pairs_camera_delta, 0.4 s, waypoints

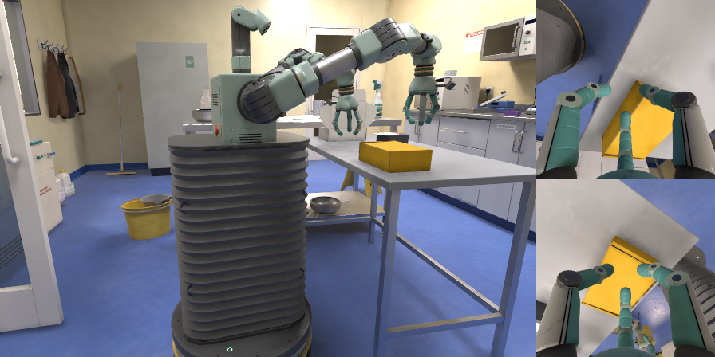R 533 -203 1131, 5 96 26, -98 9 -15, 39, tips 0 -28 146, 24 14 147, -24 14 147. L 330 -196 1328, 14 92 36, 34 -39 86, 47, tips 0 31 147, 28 -16 147, -28 -16 147. Base. Camera 1071, -1 -97 -25

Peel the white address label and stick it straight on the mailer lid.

R: position x=+0 y=+0 z=+0 grip=+1 thumb thumb_x=+0 thumb_y=+0 thumb_z=+0 index index_x=+0 index_y=+0 index_z=+0 middle middle_x=+0 middle_y=+0 middle_z=+0 | L: position x=+48 y=-13 z=+88 rotation rx=+10.8 ry=+17.6 rz=-6.1 grip=-27 thumb thumb_x=+0 thumb_y=-14 thumb_z=-4 index index_x=-16 index_y=+9 index_z=-6 middle middle_x=+17 middle_y=+10 middle_z=-6 | base forward=+0 left=+0 turn_left=+0.0
